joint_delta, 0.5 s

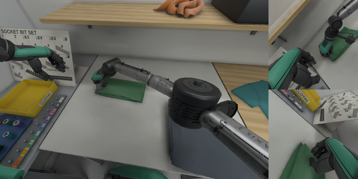R joints 79 -19 -89 37 80 -40 -27, 542 264 816, 20 -1 -98, 21 98 4, 4, tips 16 43 120, 21 61 123, 4 63 123, -13 64 122, -27 66 110. L joints 99 106 -84 127 93 -55 1, 418 366 1010, 7 -2 -100, -94 34 -8, 33, tips 15 -23 125, 21 -71 125, 4 -71 125, -12 -72 122, -27 -74 109. Torso joints 238. Base. Head 8 42. Camera 138 12 1286, 64 10 -76, 14 -99 -2

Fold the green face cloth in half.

R496495502488503502490507t499493504i500499501m500499501r500494500l500495500 L499499500498500500500499t500500500m500501500l500500500 B500500500 E499500
